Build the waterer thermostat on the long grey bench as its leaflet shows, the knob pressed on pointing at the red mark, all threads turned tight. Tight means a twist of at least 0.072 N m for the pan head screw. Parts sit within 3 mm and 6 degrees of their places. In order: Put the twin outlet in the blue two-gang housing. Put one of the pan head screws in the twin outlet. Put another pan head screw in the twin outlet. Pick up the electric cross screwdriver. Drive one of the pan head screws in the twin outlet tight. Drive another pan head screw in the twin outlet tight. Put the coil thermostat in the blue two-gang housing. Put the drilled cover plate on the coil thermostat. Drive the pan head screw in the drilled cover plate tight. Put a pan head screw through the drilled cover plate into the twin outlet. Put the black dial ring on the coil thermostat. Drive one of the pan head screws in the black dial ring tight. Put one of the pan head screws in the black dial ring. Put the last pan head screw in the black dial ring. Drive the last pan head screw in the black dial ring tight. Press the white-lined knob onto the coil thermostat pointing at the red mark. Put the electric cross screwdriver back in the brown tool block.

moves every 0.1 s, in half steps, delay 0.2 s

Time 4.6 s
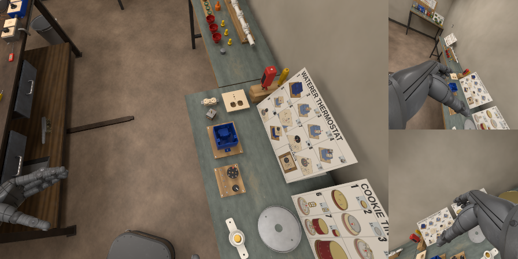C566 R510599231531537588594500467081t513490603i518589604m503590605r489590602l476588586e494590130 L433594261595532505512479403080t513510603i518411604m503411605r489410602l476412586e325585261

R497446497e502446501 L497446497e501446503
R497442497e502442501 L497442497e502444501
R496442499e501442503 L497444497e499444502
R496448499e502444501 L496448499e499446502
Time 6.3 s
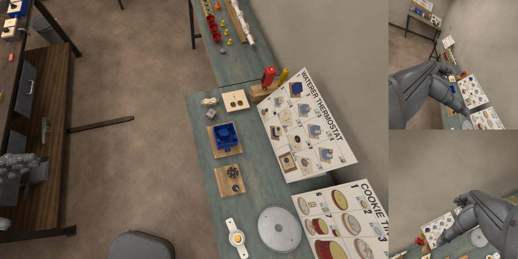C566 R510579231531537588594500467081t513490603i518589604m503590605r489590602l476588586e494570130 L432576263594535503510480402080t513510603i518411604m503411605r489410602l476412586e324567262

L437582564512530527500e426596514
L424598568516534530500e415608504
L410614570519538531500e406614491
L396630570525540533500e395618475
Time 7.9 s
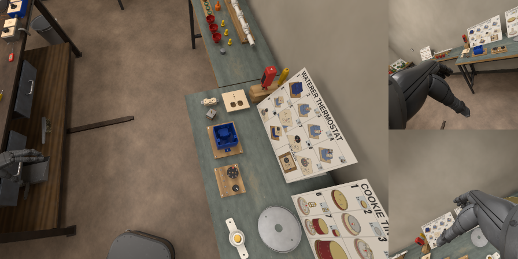C566 R509579231531537588594500467081t513490603i518589604m503590605r489590602l476588586e494571130 L355659287531595499434521428080t513510603i518411604m503410605r489410602l476412586e267612230

L393552468528532543500
Re500498500 L412538472524528537500e488454460
L432528476518522529500e491458470
L453518483512516521500e497468484
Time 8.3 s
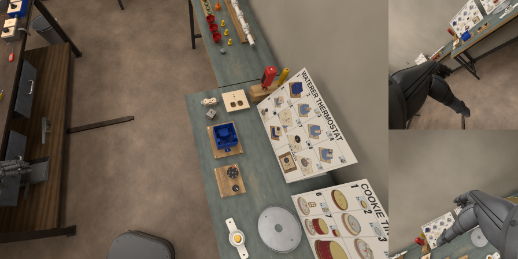C566 R509579231531537588594500467081t513490603i518589604m503590605r489590602l476588586e494571130 L335671283508599514417514446080t513510603i518411604m503410605r489410602l476412586e262605219

L473508491506510513500
L489502496
hold
L499500497
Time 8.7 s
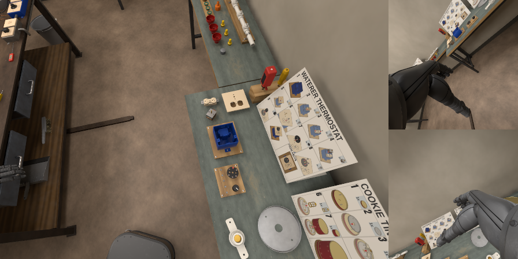C566 R509579231531537588594500467081t513490603i518589604m503590605r489590602l476588586e494570130 L327674281499598520412508454080t513510603i518411604m503410605r489410602l476412586e260599215

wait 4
L499498496
hold
hold
hold
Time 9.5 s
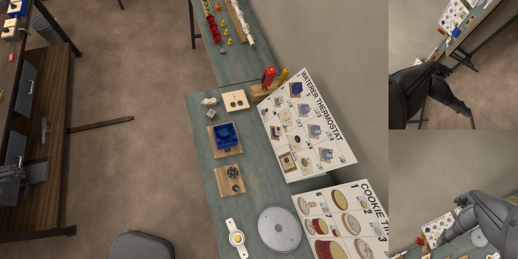C566 R509579231531537588594500467081t513490603i518589604m503590605r489590602l476588586e494570130 L327674281498598520411508454080t513510603i518411604m503410605r489410602l476412586e260599215

L501498498
R500502500
R497512503498496506500
R491528510496492518500
R479550519494484532500e511514506
R466572527492478546500e516520509
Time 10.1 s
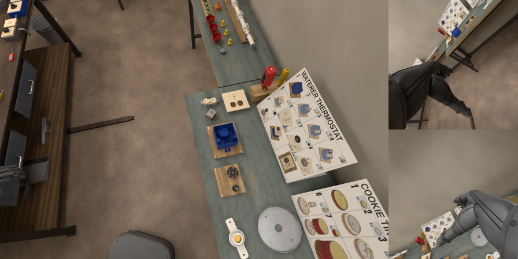C566 R509580232530537588595501468081t513490603i518589604m503590605r489590602l476588586e495570130 L327673280498598520411508454080t513510603i518411604m503410605r489410602l476412586e260599215

R449590534491470560500e519526512
R426600539490464577500e526534517
R400604544492458592500e529538522
R375594544496454606500e531544527
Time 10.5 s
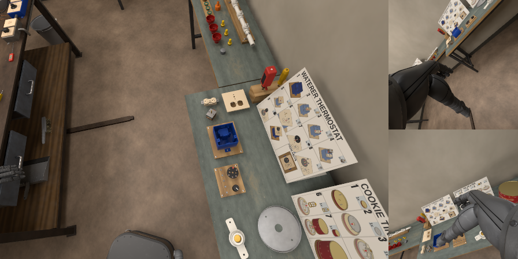C566 R503592237508546588595524479081t513490603i518589604m503590605r489590602l476588586e497573131 L327673280498598520411508454080t513510603i518411604m503410605r489410602l476412586e260599215

R354576543501454620500e535550530
R342546542508458633500e535556534
R340510541511464644500e535558541
R352476543512474653500e535562547
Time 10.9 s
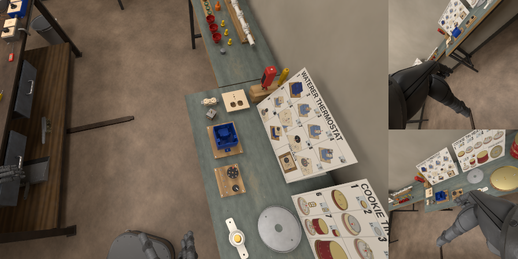C566 R485606243467542585575566496081t513490603i518589604m503590605r490590602l476588586e502580136 L327673280498598520411508454080t513510603i518411604m503410605r489410602l476412586e260599215

R379446549512488659500e533564553
R418428560507504662500e532566558
R462428572498520663500
R503448583485532659500
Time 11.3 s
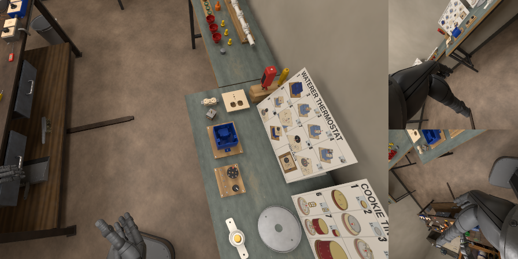C566 R457602251439487578492599509081t513490603i518589604m503590605r490590602l476588586e508589143 L327673280498598520411508454080t513510603i518411604m503410605r489410602l476412586e260599215

R535482595471544650500
R554528601454552638500
R557578598437556625500
R546622586422554612500e507552569
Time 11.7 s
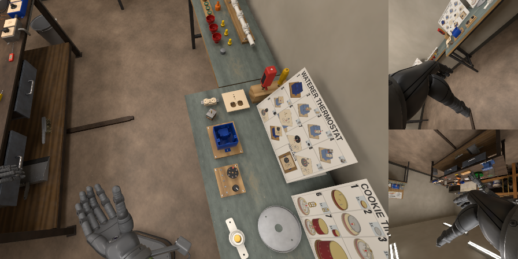C566 R459593265481457588420559512081t513490603i518589604m503590605r489590602l476588586e512600153 L327673280498598520411508454080t513510603i518411604m503410605r489410602l476412586e260599215

R527658565409550595500e503548568
R502684539401542580500e497550568
R477692512395532565500
R456686486397522553500
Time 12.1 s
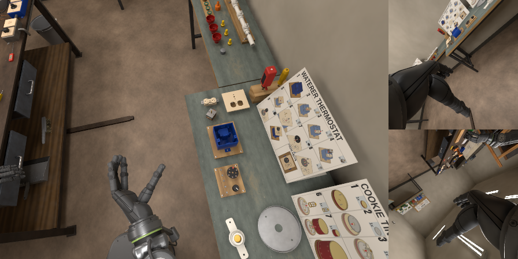C566 R468613280524498597404510524081t513490603i518589604m503590605r489590602l476588586e513608164 L327673280498598520411508454080t513510603i518411604m503410605r489410602l476412586e260599215

R444668465402512544500
R438646451411506535500
R439620443420500527500
R444592444433496520500
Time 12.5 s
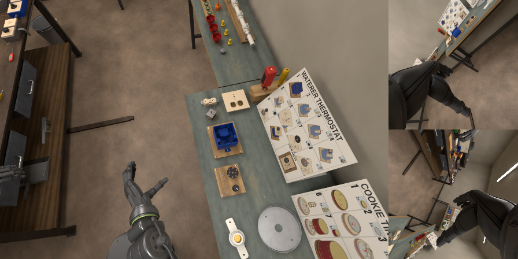C566 R463641279529551581406498534081t513490603i518589604m503590605r489590602l476588586e512615174 L327673280498598520411508454080t513510603i518411604m503410605r489410602l476412586e260599215

R455566450447496515500
R466544462463496511500
R479526474
R490512486489498503500
